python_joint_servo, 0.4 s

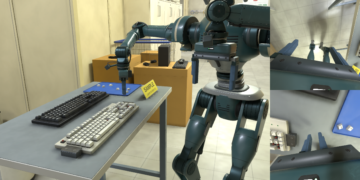R joints 33 95 -52 120 -96 71 70, 315 -422 53, 0 0 -100, -67 -74 -1, 23. L joints 101 38 -88 92 -81 98 -125, 489 170 228, 0 0 -100, 0 -100 0, 110. Torso joints 388. Base. Camera 1171 509 419, -68 -68 -28, -70 72 -3
right.servo_j([0.574, 1.657, -0.913, 2.103, -1.681, 1.238, 1.225])
right.gripper.move(0.023)
left.servo_j([1.759, 0.657, -1.544, 1.605, -1.415, 1.706, -2.179])
left.gripper.move(0.110)
torso.move(0.388)
base.move(0.000, 0.000, 0.000)

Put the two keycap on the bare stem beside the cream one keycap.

right.servo_j([0.554, 1.901, -1.116, 2.081, -1.570, 0.969, 0.808])
left.servo_j([1.760, 0.656, -1.544, 1.603, -1.415, 1.707, -2.180])
